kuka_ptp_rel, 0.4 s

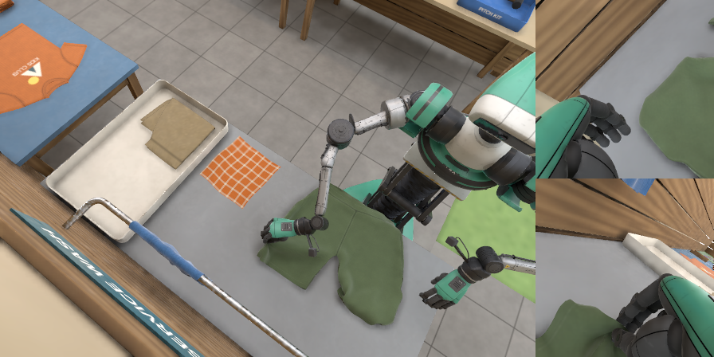R joints 79 37 -91 69 -161 72 -72, 698 -332 70, 35 -19 -92, 55 -75 37, 0, tips 18 44 122, 20 59 126, 5 55 125, -13 50 122, -27 52 110. L joints 99 70 -97 130 52 -66 65, 470 192 164, 6 0 -100, -100 8 -6, 51, tips 15 -14 125, 21 -80 125, 4 -80 126, -13 -81 122, -28 -83 109. Torso joints 256. Base. Camera 938 -213 1234, -34 -23 -91, -67 74 6

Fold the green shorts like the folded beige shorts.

R: PTP_REL {A1 0.92, A2 -0.97, A3 -5.17, A4 -1.52, A5 0.94, A6 -1.96, A7 3.91}
R: SET_little({little_x 0.4, little_y -1.0, little_z 0.0})
L: PTP_REL {A1 -0.05, A2 -0.02, A3 -0.03, A4 0.00, A5 -0.07, A6 0.02, A7 0.04}
L: GRIP(52.0)
